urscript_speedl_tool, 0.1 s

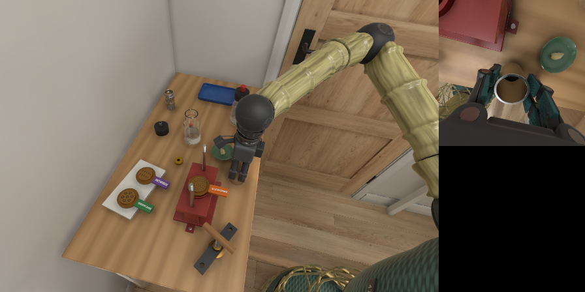R 101 565 367, 0 100 1, 26 -1 97, 53. Camera 628, 5 78 62, 100 -7 0

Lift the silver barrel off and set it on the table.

speedl(in_tool([0.000, 0.003, 0.007, -0.02, 0.02, -0.02]), a=5)
rq_move(96)
